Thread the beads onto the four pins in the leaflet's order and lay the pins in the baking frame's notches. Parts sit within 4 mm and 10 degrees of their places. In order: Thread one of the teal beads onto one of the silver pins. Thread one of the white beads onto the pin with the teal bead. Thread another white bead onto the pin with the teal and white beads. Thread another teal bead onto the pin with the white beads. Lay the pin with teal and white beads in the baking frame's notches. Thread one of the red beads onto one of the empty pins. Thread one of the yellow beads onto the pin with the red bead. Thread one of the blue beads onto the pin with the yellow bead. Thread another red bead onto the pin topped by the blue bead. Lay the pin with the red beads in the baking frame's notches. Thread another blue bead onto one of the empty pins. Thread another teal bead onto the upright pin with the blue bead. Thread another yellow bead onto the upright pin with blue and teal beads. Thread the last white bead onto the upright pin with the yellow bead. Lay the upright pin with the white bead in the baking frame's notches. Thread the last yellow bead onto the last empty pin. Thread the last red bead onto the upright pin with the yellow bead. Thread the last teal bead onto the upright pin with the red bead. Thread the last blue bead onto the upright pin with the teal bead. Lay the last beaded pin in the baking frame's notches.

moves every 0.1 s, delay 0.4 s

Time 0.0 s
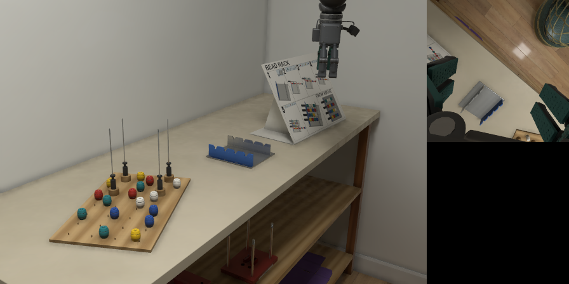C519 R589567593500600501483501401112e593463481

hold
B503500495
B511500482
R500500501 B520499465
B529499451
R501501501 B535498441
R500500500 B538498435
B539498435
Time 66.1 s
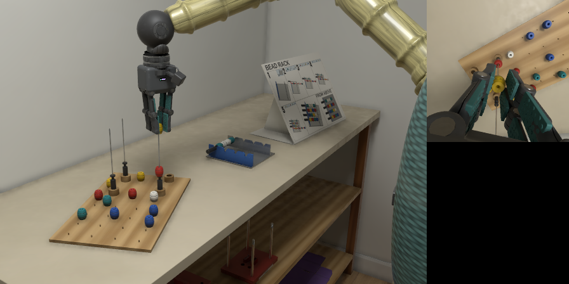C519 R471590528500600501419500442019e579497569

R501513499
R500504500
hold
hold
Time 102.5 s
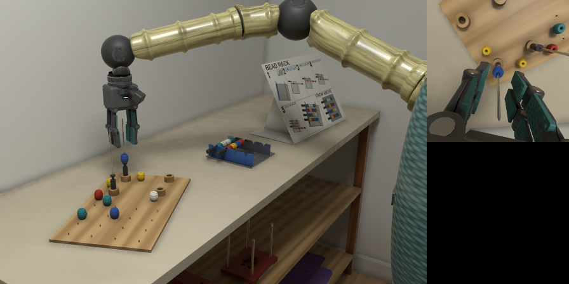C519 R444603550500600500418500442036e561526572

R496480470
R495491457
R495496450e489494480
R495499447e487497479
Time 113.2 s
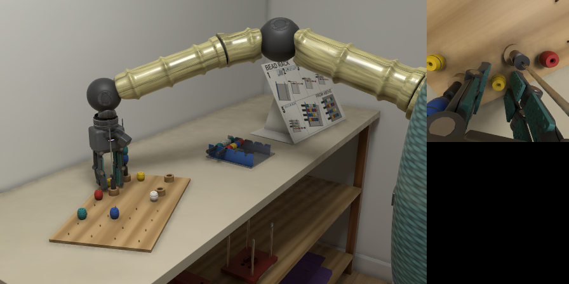C519 R436631538500600500418500442033e549540564

hold
hold
R500489500e502498502
R500475500e504491501
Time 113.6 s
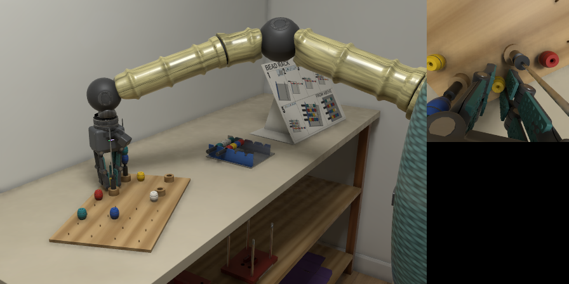C519 R436631538500600500418500442018e549540564

R501460500e506482499
R501451499e506478497
R500445499e506475495
R500446500e506477494
R501446500e506477493
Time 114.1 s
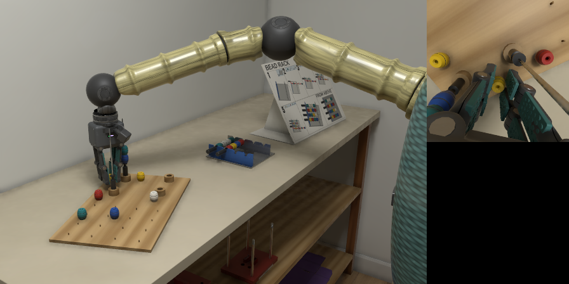C519 R436626538500600500418500442018e550538564

R503449501500502499500e506479493
R507456508500509499500e510480498
R512466516500517500500e514481506
R516475523500523500500
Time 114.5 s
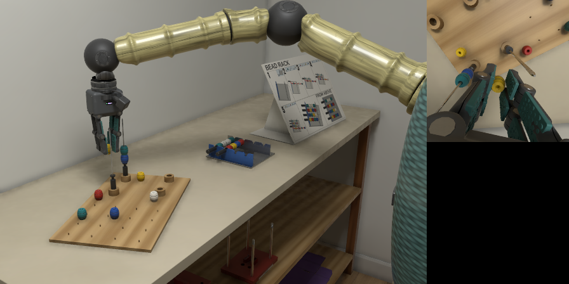C519 R436603538499600500418499442018e553528563

R519482525500526500500
R516487520500522499500
R511492513500515499500
R504496507500508500500
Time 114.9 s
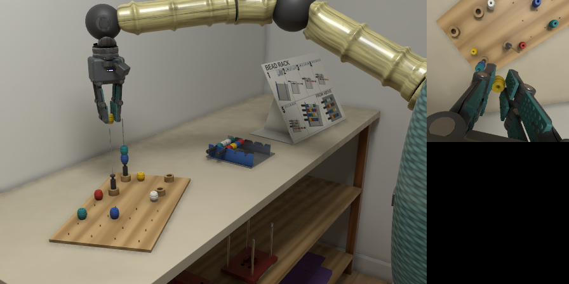C519 R439585541500600500411500454018e558518563

R501499502
hold
hold
R497508498e496507501
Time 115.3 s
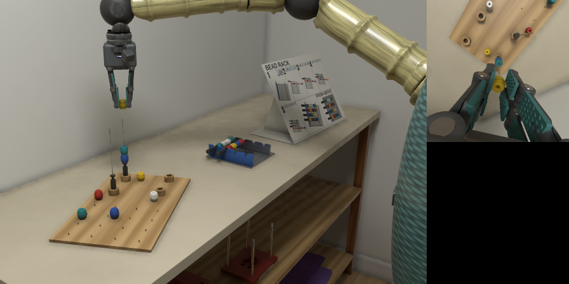C519 R446578550500600500401500484018e565512566

R495516497e493511501
R495519497
R498516498
R500517499
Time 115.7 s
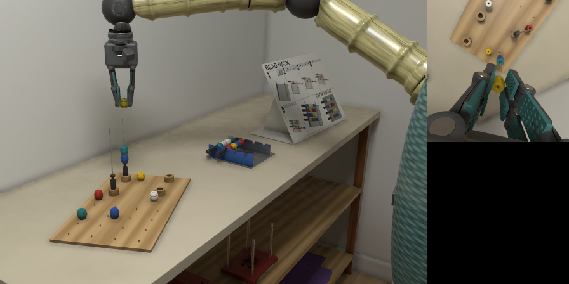C519 R446578551500600500401500486018e565511567

R500523500
R500534500e496513506
R500539500e495517508
R500533500e496515506
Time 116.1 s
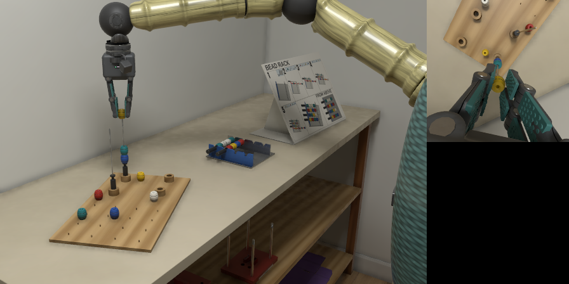C519 R444586550500600500401500486018e563515567

R500522499500500500518
R500510499
hold
hold
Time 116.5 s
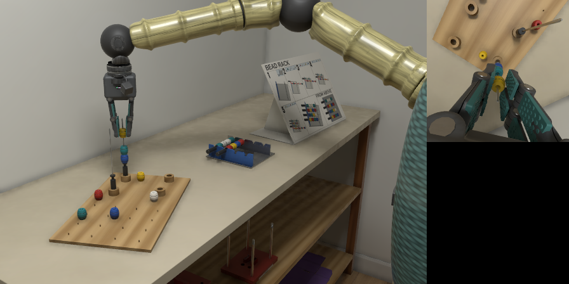C519 R444601550500600500401500486018e561520569

R500500500
hold
hold
hold
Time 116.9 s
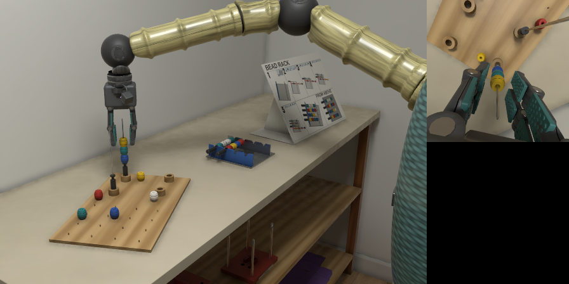C519 R444605550500600500401500486036e561523570

hold
R500489500
R500476500
R501461499e505486496
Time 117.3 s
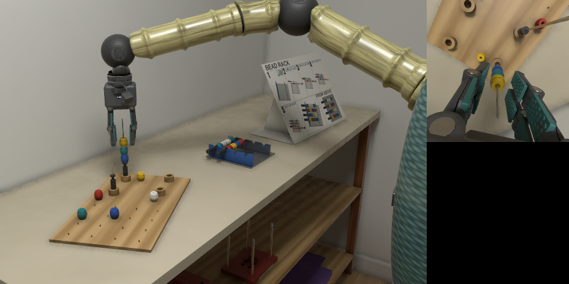C519 R444605550500600500401500486036e561523570

R502454498e506484496
R503457496500502500500e506482494
R505466493500504500500e506483494
R512484483500507500500e509485498
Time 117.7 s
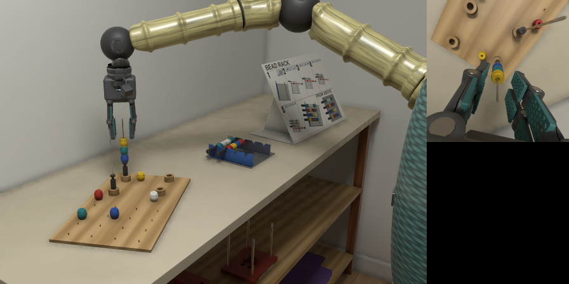C519 R444598550500600500401500486036e561521569

R519500474500510500500
R524512468500513499500
R526515464500515499500e511484499
R527518462499515500500e511486500
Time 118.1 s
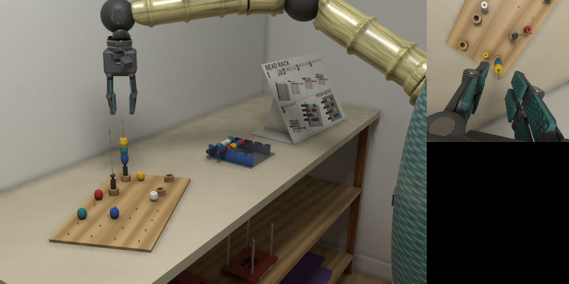C519 R446582547499600500400499490036e564513567

R527518463499515500500e509486497
R527520465499515499500e506487494
R523523468500514499500e503490493
R516531478500509500500e497499496
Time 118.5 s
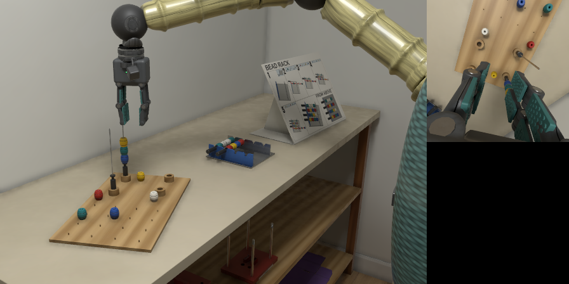C519 R456587533500600501401500510036e569506566

R508538488499505500500e493507499
R503534496e491511501
R501525499e493510502
R500512499500500500500e496506502
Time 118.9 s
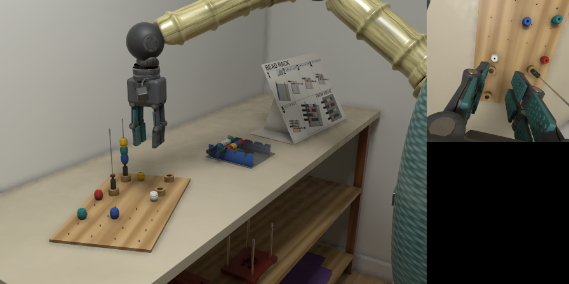C519 R467596519500600501405499531036e572500564

hold
hold
hold
R500511500
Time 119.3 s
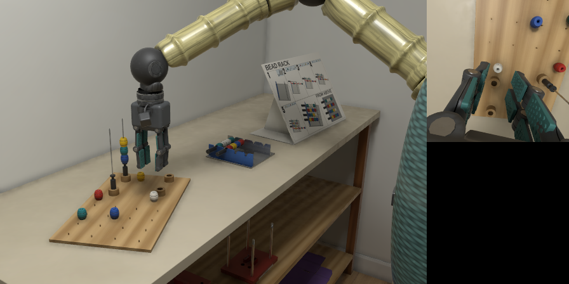C519 R468609517500600500406500533036e569504564

R499524500
R498538500e488517501
R499543500e487521502
R500536500e489517501
R500523500e493510500
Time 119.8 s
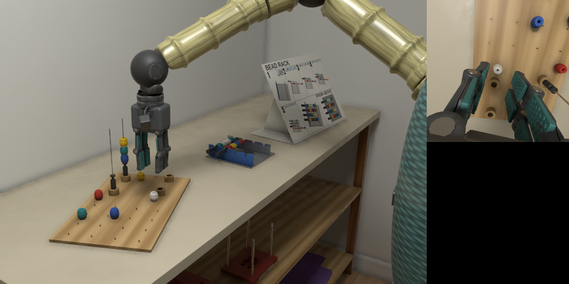C519 R468611517500600500406500533036e568505564

R500510499e496505500
R501504499
R500501500
hold
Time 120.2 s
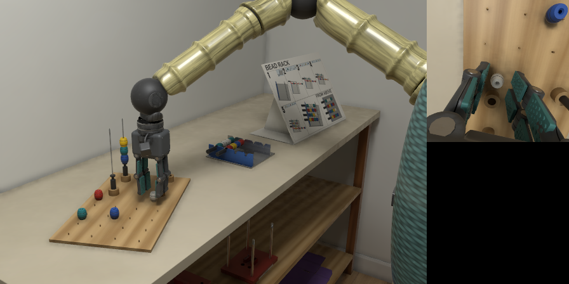C519 R468628517501600500406501533036e563512564

R500500500500500500464
hold
hold
hold
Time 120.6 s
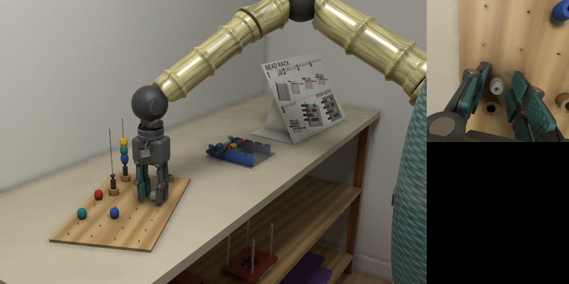C519 R468631517500600500406500533036e562514564

hold
hold
R500488499
R500474500
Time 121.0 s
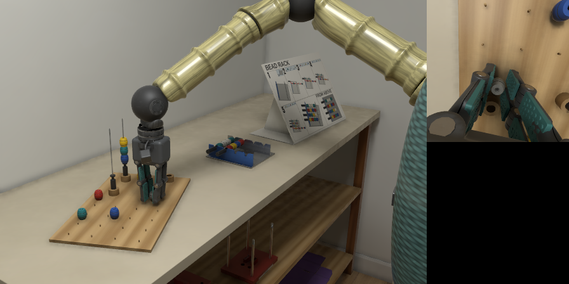C519 R468631517500600500406500533020e562514564

R500458501e513483501
R498449503e515482502
R494448510500499500500e514484502
R488451518500498500500e511489502
R482456527500498499500e506496503
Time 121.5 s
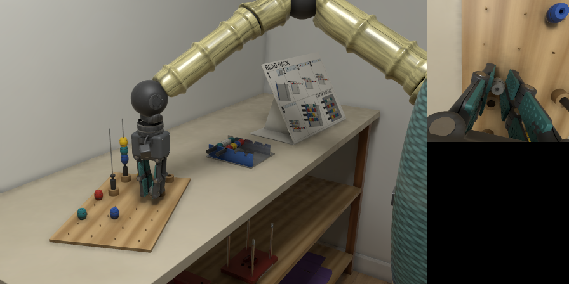C519 R468626517500600500406500533020e563511564

R477462534500498499500e501502503
R475467537500497500500e497505502
R474470538501497500500e495508501
R474470539501497501500
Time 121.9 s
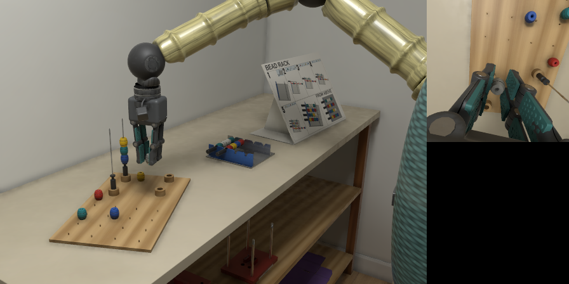C519 R465604521499600500405500532020e570504565

R475472537501497501500
R480477529501497500500
R487485519
R493493509
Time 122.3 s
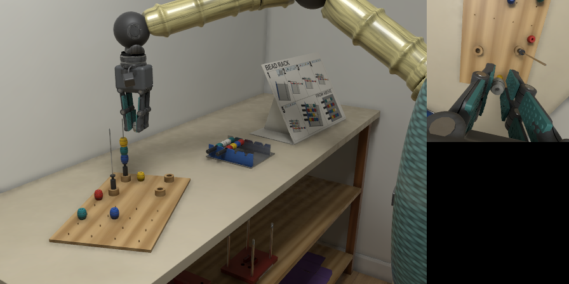C519 R455588537500600499404501528020e569506566

hold
R500500500
hold
R500501499
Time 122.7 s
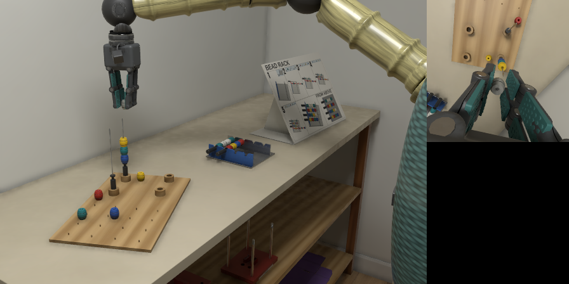C519 R446578550500600500403500525020e565508564

R497509497e497507502
R495518495
R495520496
R498517498
R500522499
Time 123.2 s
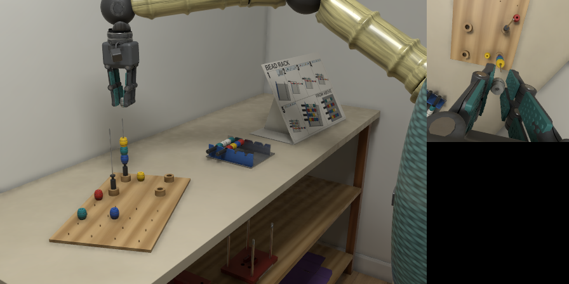C519 R446578550500600500403500525020e565508564

R500530500e497512506
R499531500e497514507
R500525500499500500512
R501512499
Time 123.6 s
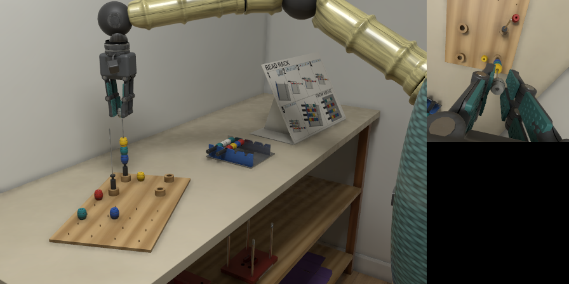C519 R444586549500600500403500525020e563512564

R501503499
R500500500
hold
hold
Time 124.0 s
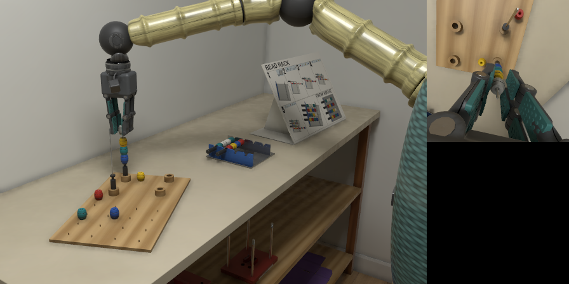C519 R444598549500600500403500525021e561517566

hold
R500499499
R500498499501500500500
R500491499504500500500
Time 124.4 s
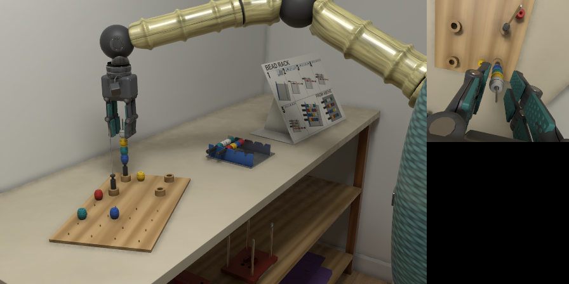C519 R444599549500600500403500525032e561517566

R500484498508500498500
R501482497515500496500
R500486496521500495500e486481462
R500489495524500494500e483483456
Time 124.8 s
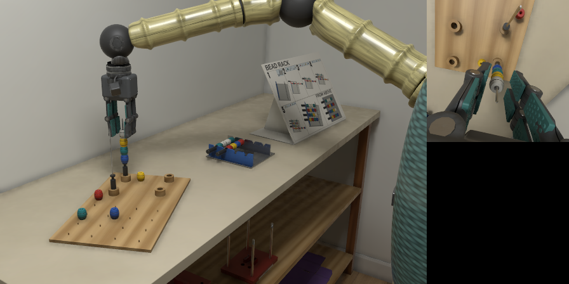C519 R444598549500600501403500525032e561517566

R500491495526500493500e481487451
R500491496527500493500e480491450
R500491496527500493500
R500491496526500493500
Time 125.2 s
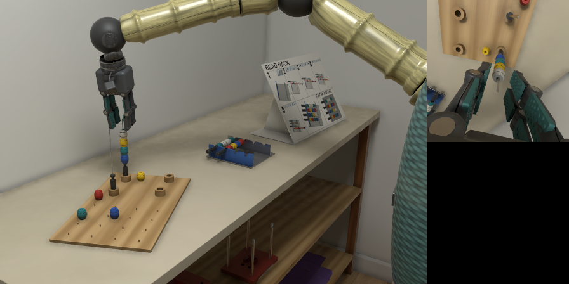C519 R444592548506597524403500525032e558510555

R500491495526500493500
R500490495526500493500e483506453
R500491495525500494500e484509459
R500493497520500495500e488509468
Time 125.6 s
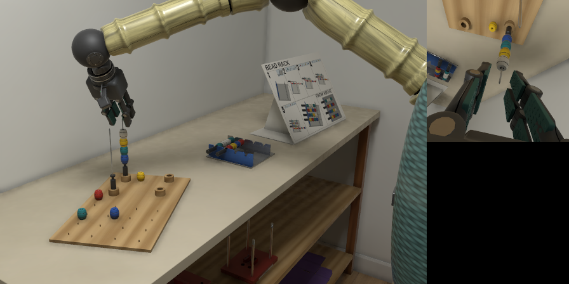C519 R444588546515580558403500524032e550505535

R500495498514500496500
R500497498508500498500
hold
hold
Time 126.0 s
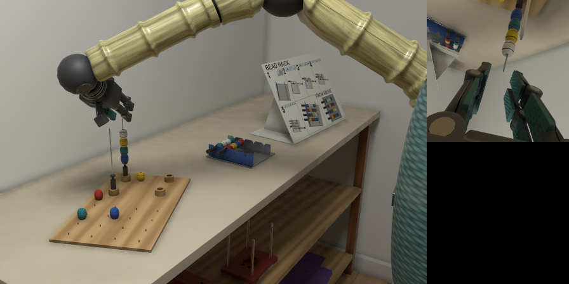C519 R444584544521553582403500524032e544507516

hold
R500507507500500500494
R499512513
R500513516
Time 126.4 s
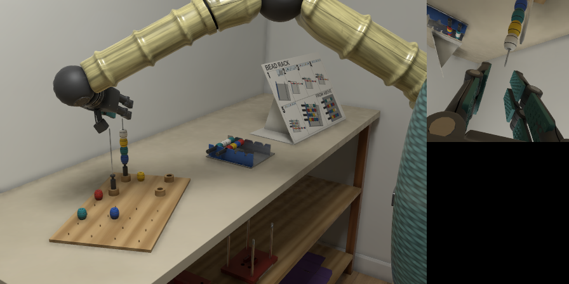C519 R444582544522544587403500524032e541509509

R502509514
R502504507
hold
R500500500
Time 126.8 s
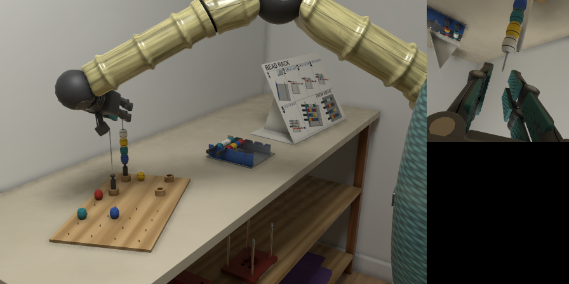C519 R444586547522544587403500524026e541510510

R500500500500500500492
hold
hold
R500500500
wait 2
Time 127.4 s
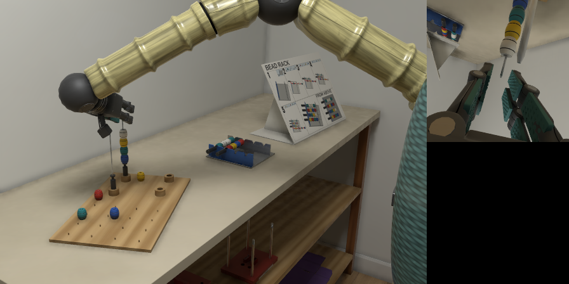C519 R444588550522544587403500524026e541511512

hold
hold
R500500500500500500482
hold
hold
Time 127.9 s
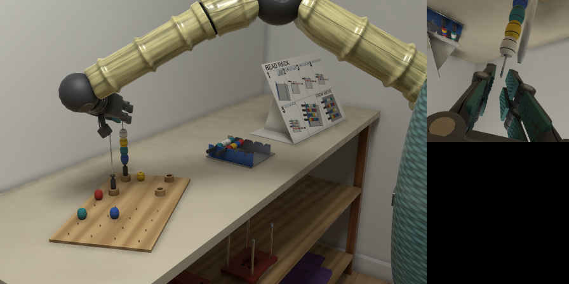C519 R444588550522544587403500524018e540511512

hold
hold
hold
R501490500e502496503
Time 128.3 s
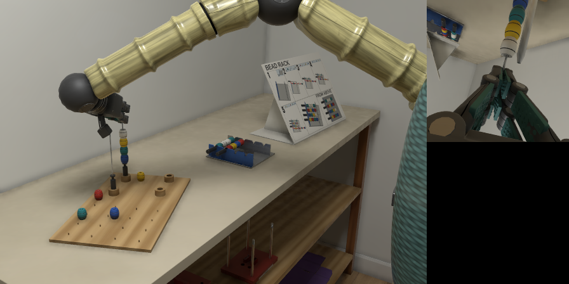C519 R444588550522544587403500524001e540511512

R501480500e506491503
R503468502499500501500e510484503
R507464504497501501500e514479505
R515470510494502502500e519474515
R524484516490503503500e524473526
